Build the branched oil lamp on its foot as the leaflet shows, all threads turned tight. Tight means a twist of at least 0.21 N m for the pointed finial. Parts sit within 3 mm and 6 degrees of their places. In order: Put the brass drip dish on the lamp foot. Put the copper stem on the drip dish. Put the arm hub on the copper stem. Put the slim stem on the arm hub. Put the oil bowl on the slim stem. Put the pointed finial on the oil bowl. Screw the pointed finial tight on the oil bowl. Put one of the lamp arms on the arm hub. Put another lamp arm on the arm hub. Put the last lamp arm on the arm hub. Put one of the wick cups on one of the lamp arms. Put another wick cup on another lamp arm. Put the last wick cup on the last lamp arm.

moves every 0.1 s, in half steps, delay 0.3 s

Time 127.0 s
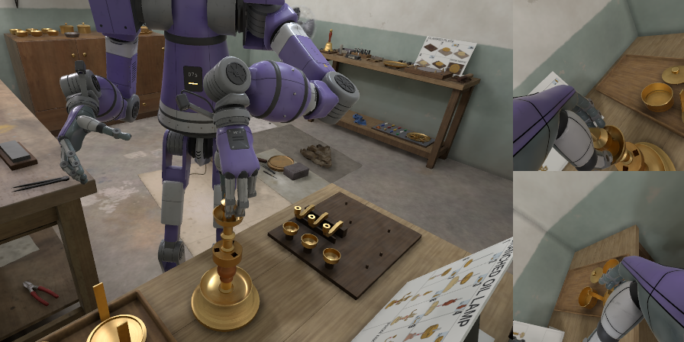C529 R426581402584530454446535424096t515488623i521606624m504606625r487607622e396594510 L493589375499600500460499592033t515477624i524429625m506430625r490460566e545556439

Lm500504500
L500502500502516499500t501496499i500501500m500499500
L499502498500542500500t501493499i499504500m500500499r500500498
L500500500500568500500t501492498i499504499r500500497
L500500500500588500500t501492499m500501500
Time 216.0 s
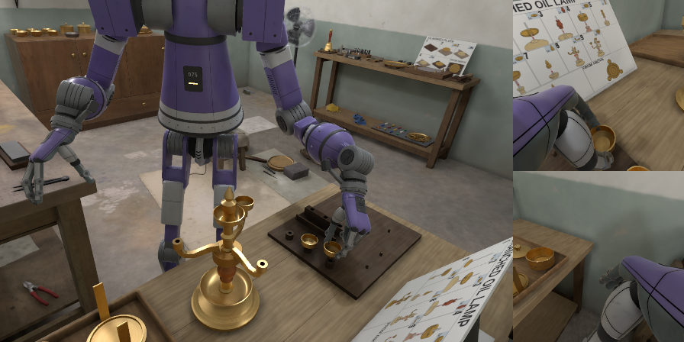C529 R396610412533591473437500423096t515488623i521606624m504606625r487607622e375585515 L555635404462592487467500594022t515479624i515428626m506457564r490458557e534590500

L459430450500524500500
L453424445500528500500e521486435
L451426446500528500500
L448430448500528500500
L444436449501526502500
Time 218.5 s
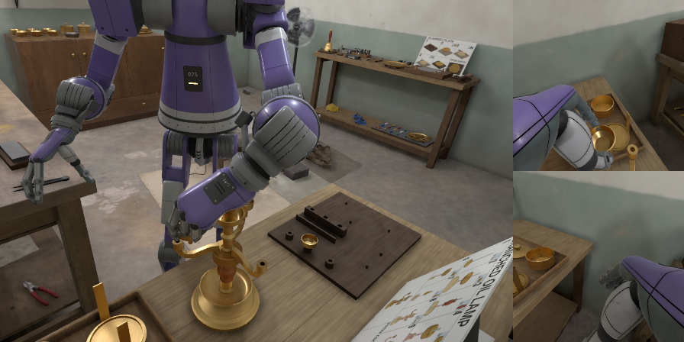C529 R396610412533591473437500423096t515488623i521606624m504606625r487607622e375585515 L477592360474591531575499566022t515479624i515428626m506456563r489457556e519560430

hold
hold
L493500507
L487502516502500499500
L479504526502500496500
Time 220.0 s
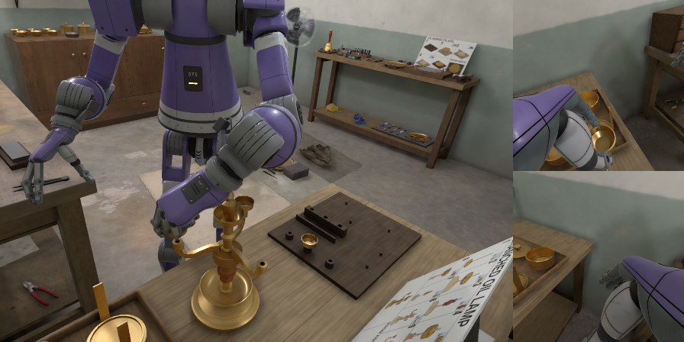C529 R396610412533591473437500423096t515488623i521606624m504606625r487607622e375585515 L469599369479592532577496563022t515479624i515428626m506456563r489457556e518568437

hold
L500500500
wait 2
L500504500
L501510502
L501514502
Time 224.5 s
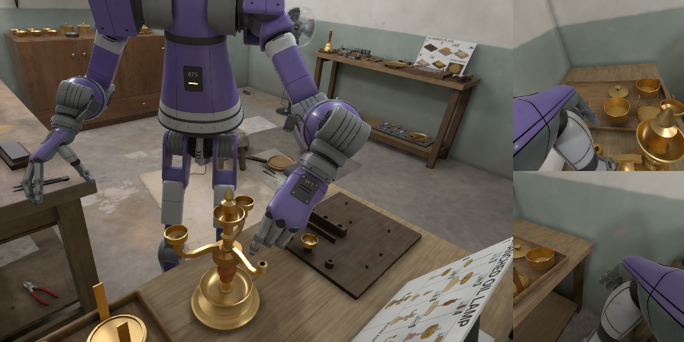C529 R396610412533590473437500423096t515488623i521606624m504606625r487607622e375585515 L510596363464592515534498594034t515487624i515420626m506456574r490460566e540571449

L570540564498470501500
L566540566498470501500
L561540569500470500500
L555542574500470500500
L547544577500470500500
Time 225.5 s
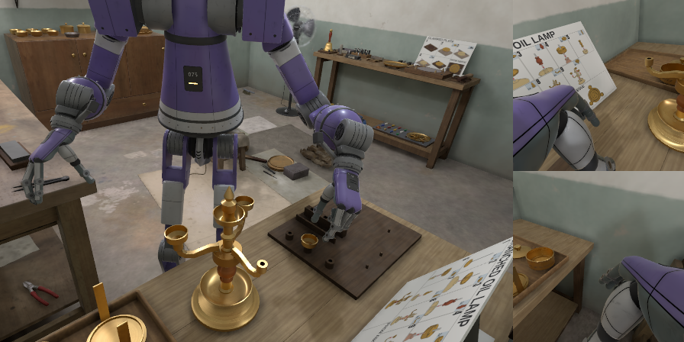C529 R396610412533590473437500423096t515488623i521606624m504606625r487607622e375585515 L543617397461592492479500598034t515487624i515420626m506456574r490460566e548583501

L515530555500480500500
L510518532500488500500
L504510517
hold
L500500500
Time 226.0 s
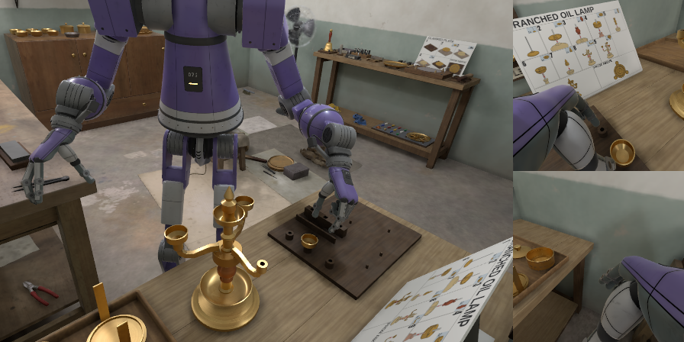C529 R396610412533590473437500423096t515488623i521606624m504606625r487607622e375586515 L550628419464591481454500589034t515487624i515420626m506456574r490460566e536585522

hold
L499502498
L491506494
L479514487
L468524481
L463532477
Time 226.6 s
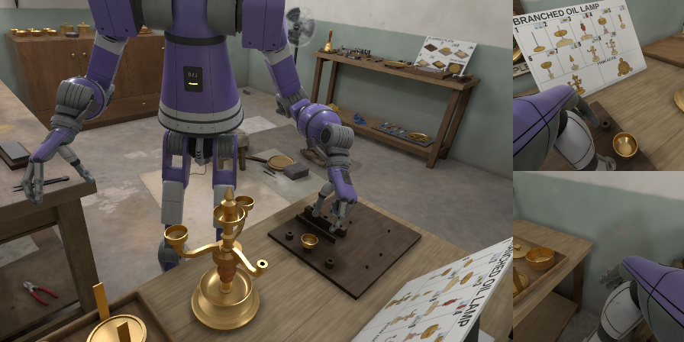C529 R396610412533591473437500423096t515488623i521606624m504606625r487607622e375586515 L551630421465591480451500587034t515487624i515420626m506456574r490460566e535584524

L472532483
L484532491
L495530496
L499524498
L500514500
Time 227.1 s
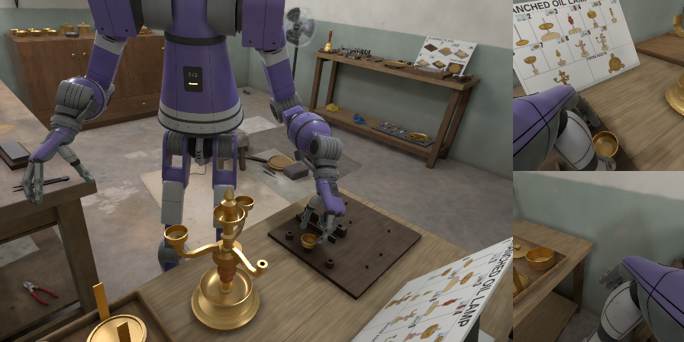C529 R396610412533591473437500423096t515488623i521606624m504606625r487607622e375586515 L544637417465591480451500587034t515487624i515420626m506456574r490460566e530588520

hold
hold
Lt500497500i500503500
Lt500495500i500505500
Lt500495500i500505500
Lt500496500i500506500
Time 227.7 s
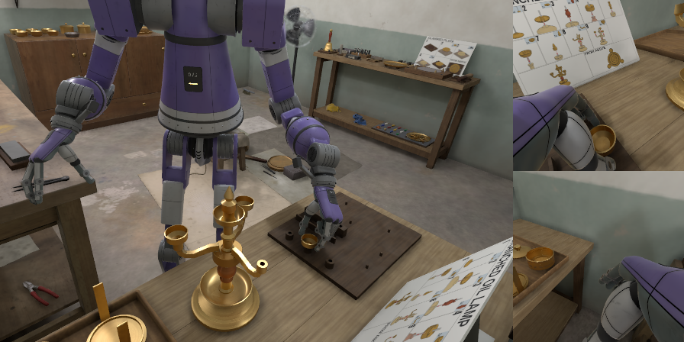C529 R396610412533591473437500423096t515488623i521606624m504606625r487607622e375586515 L543642416465591480451500587034t515487624i515420626m506456574r490460566e529589519

Lt500496500i500506500
Lt500496500i500506500
Lt500496500i500502500
Li501505499
Lt500493499i501510498m500500498r500500498
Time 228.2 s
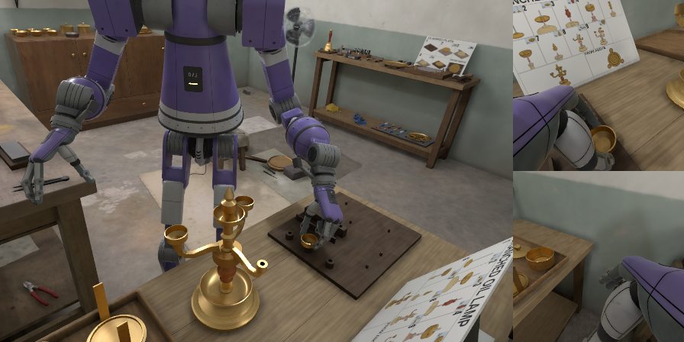C529 R396610412533591473437500423096t515488623i521606624m504606625r487607622e375586515 L543642416465591480451500587024t515481625i515427626m506456574r490460566e529589519

Lt500489498i501513497m500500497r500500497
Lm500500497
Lt501487497i501513497m500500497r500500497
Lm500500497r500500497
Lm500500497
Lt501488498m500500497r500499497
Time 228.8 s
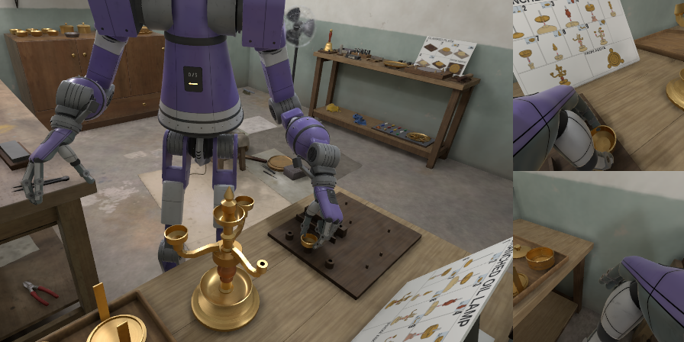C529 R396610412533591473437500423096t515488623i521606624m504606625r487607622e375586515 L543642416465591480451500587022t515480625i515429625m506456571r490460563e529589519

L498498501
L498486501m500500497r500499497
L500472500
L500460500
L497456495m500499498r500499498
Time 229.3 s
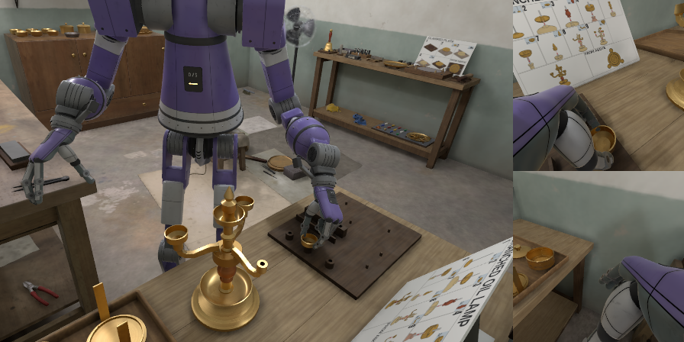C529 R396610412533591473437500423096t515488623i521606624m504606625r487607622e375586515 L543642416465591480451500587022t515479624i514429625m506456567r490459559e529589519

L489454476
L480452456500498500500
L471448435500496500500
L464444425500496500500
L463440421500496500500
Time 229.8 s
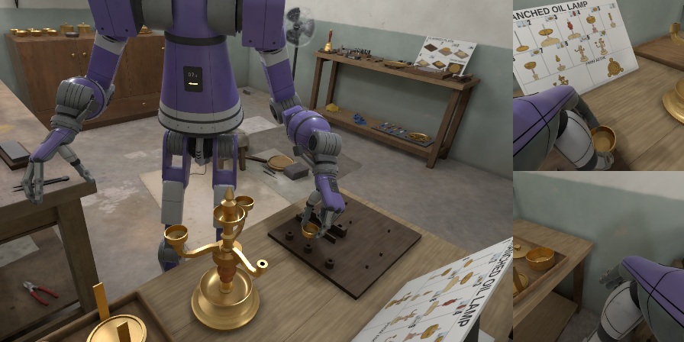C529 R396610412533591473437500423096t515488623i521606624m504606625r487607622e375586515 L542631414465591480451500587023t515479624i514429625m506455563r490458556e529589518

L462442422
L461440420500496500500
L462440419
L463442421500496500500
L461440420e501480408
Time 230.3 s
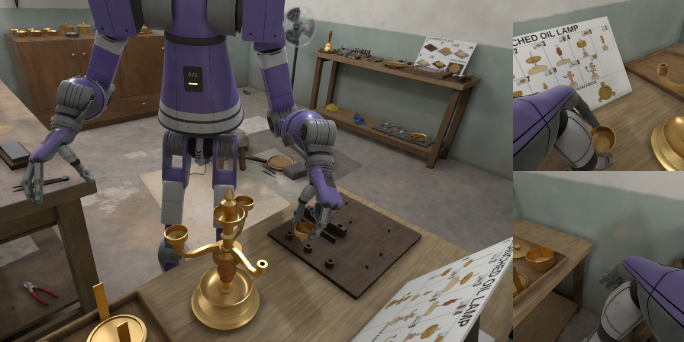C529 R396610412533591473437500423096t515488623i521606624m504606625r487607622e375586515 L533616395466591479448500585023t515479624i514429625m506455563r490458556e527593497

L464444425500496500500e506474416
L470448431
L476464451500498500500
L484476470
L492488484
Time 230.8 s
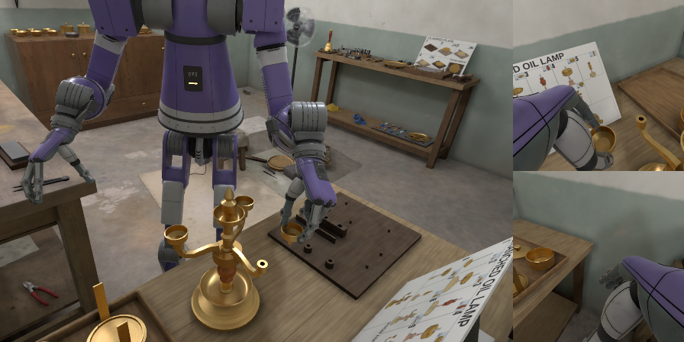C529 R396610412533590473437500423096t515488623i521606624m504606625r487607622e375585515 L523600373466592478444500583023t515479624i514429625m506455563r490458556e525590472

hold
hold
hold
L492500496
L482502488501500502500
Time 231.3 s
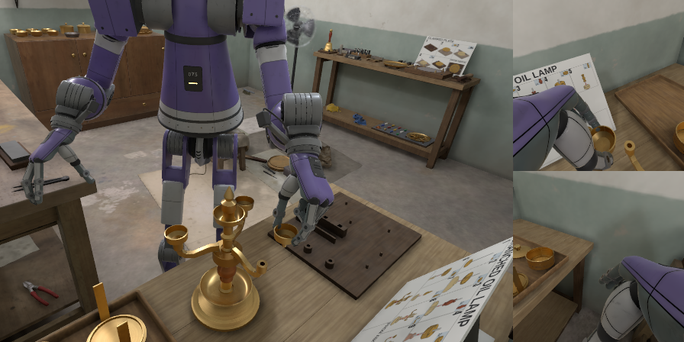C529 R396610412533591473437500423096t515488623i521606624m504606625r487607622e375585516 L519594365467592478444500583023t515479624i514429625m506455563r490458556e523587462

L472506480502500503500e497492481
L468508474503500505500e507488478
L470508474e500490478
L475510481502500503500e490494485
L483512490
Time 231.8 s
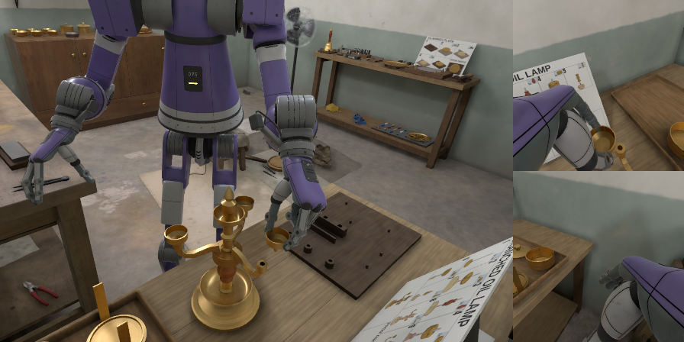C529 R396611412533591473437500423096t515488623i521606624m504606625r487607622e375585515 L514595362465591479444498583023t515479624i514429625m506455563r490458556e522586460

L493510497
L500510500
L500508500t500488498r500499500
L500508500
L500508500
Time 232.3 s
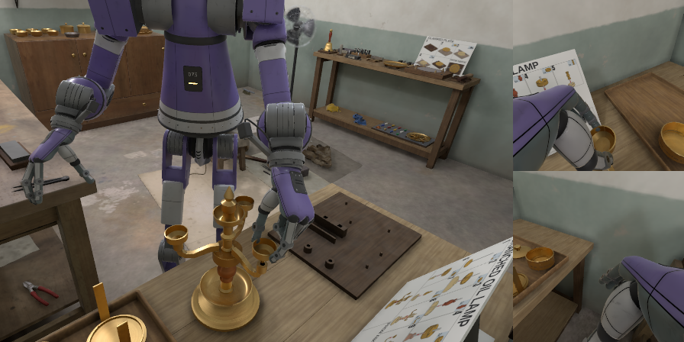C529 R396610412533591473437500423096t515488623i521606624m504606625r487607622e375585515 L510598358463591480444495583023t515479624i514429625m506455563r490458556e521584457

hold
hold
hold
L501506502
L501510502
L500512500
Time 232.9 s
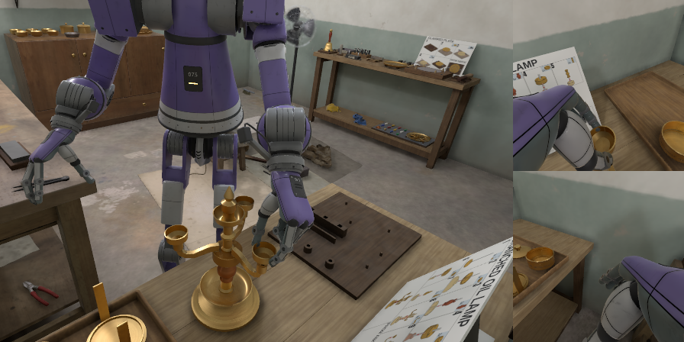C529 R396610412533591473437500423096t515488623i521606624m504606625r487607622e375585515 L510600358463591480444496583023t514480624i514429625m506455563r490457556e521585457

L498512501
L498508501
hold
hold
Lt500494499i501507499
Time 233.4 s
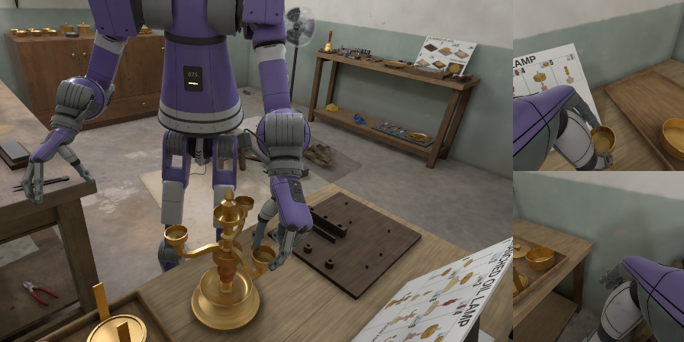C529 R396610412533591473437500423096t515488623i521606624m504606625r487607622e375585515 L510603358463591480444496583023t515479624i514429625m506455563r490457556e521585459

Lt500501500i500501500
Li500499500
Lt500502500i500498500
Lt500502500i500498500
Lt500503500i500498500
Lt500503500i500495500m500501504r500502504
Li501496500m500502507r500503506
Lm500502508r500503507
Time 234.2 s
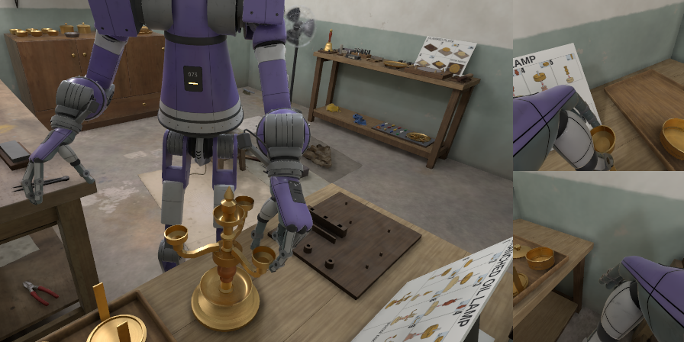C529 R396610412533591473437500423096t515488623i521606624m504606625r487607622e375585515 L510603358463591480444496583026t514481624i514427626m506455563r490457556e521586459

Lm500500506r500501506
Lt501500500m500499504r500500504
hold
Lm500500502r500500501
Lr500500501
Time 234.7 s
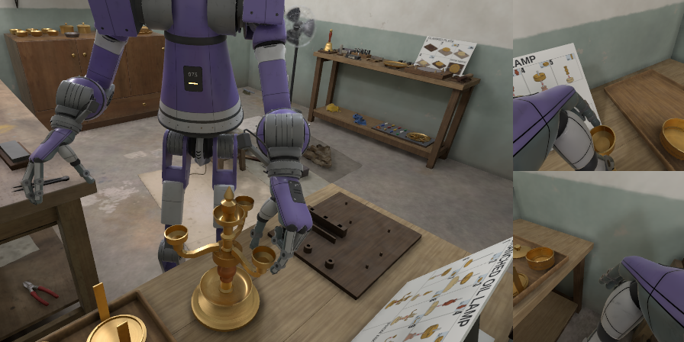C529 R396610412533591473437500423096t515488623i521606624m504606625r487607622e375585515 L509603358463591480444496583030t514484624i515422626m506457572r490460564e521586459

hold
L503494501t500502500i500498500
L507486503
L516474509
L527462515
L538458525
L552458535
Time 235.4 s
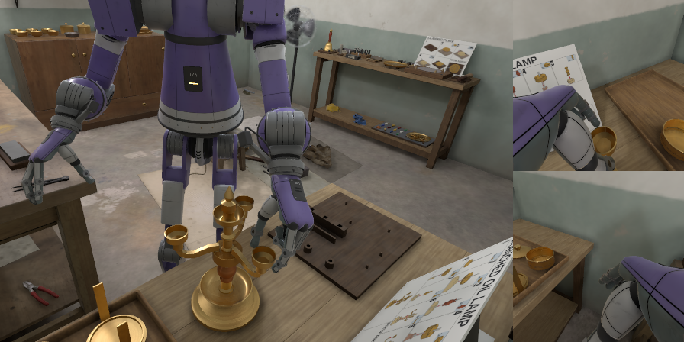C529 R396610412533591473437500423096t515488623i521606624m504606625r487607622e375585515 L510601358463591480444496583032t515486624i515421626m506457574r490460566e521585458

L560464539t500505500i500495500
L560470539t500511500i500489500
L547478531t500514500i500487500
L532486522t500510500
L518492512
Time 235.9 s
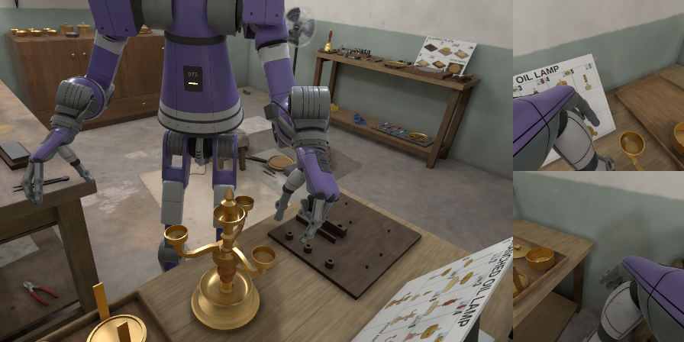C529 R396610412533590473437500423096t515488623i521606624m504606625r487607622e375585515 L522591366463591480444496583035t515487624i515419626m506457574r490460566e529585461

L506498506
hold
hold
hold
hold
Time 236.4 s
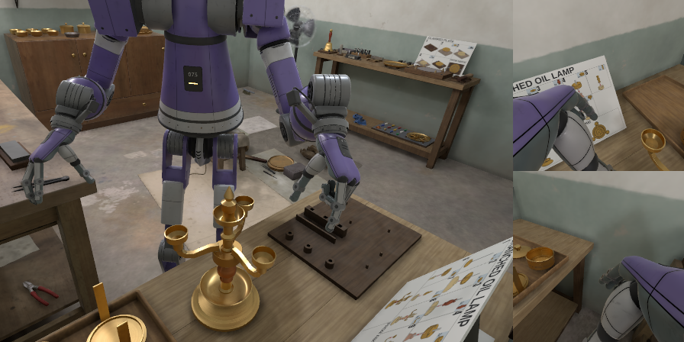C529 R396610412533591473437500423096t515488623i521606624m504606625r487607622e375585515 L530587372463591480444496583055t515501624i515406626m506457574r490460566e534584464

hold
hold
hold
hold
hold
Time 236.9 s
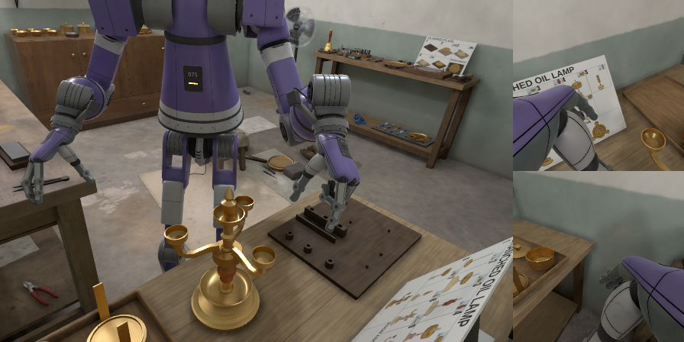C529 R396610412533591473437500423096t515488623i521606624m504606625r487607622e375585515 L530587372463591480444496583055t515501624i515406626m506457574r490460566e534584464

hold
hold
hold
hold
hold
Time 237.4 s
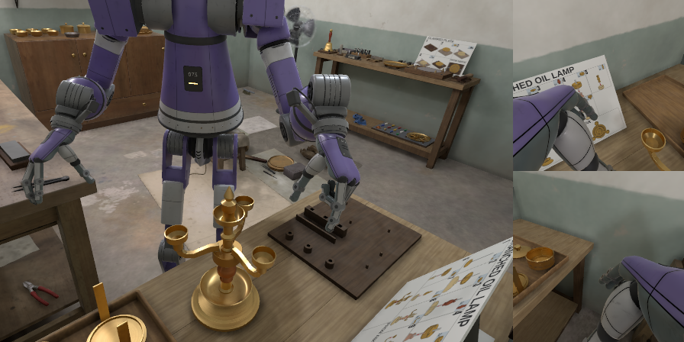C529 R396610412533591473437500423096t515488623i521606624m504606625r487607622e375585515 L530587372463591480444496583055t515501624i515406626m506457574r490460566e534584464

done
